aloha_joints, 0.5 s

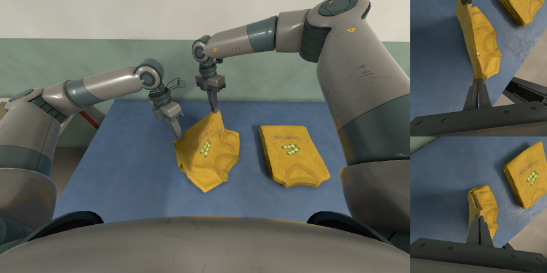R joints 102 9 -114 81 -69 85 -69, 602 -45 236, -19 -19 -96, -68 -68 27, 2. L joints 74 39 -74 123 95 -92 39, 448 109 237, -19 -20 -96, -67 -69 28, 4. Torso joints 802. Base. Head 0 56. Camera 128 2 714, 56 0 -83, 0 -100 0
[1.285, 0.673, -1.292, 2.146, 1.651, -1.598, 0.678, 0.03, 1.778, 0.161, -1.991, 1.419, -1.196, 1.485, -1.213, 0.02, 0.802, 0.000, 0.000, 0.000, 0.001, 0.978]

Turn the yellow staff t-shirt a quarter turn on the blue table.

[1.361, 0.625, -1.257, 2.157, 1.765, -1.667, 0.598, 0.01, 1.867, 0.285, -1.972, 1.616, -1.127, 1.485, -0.997, 0.00, 0.802, 0.000, 0.000, 0.000, 0.003, 0.978]
